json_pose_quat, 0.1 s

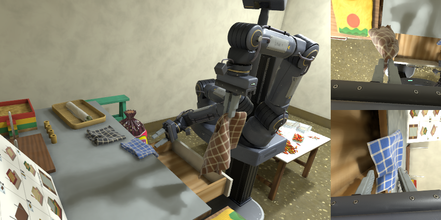R 448 -141 790, 94 2 -34, 34 1 94, 50. L 487 280 1122, 0 0 -100, 0 -100 0, 8. Base. Camera 1045 675 1390, -57 -72 -39, -80 59 7
{"right": {"position": [0.448, -0.141, 0.790], "rotation": [0.402, 0.572, 0.587, 0.409], "gripper": 0.050}, "left": {"position": [0.487, 0.280, 1.122], "rotation": [0.002, 1.000, 0.002, 0.001], "gripper": 0.008}, "base": [0.000, 0.000, 0.000]}

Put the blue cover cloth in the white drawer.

{"right": {"position": [0.451, -0.141, 0.788], "rotation": [0.404, 0.574, 0.585, 0.407], "gripper": 0.090}, "left": {"gripper": 0.005}}
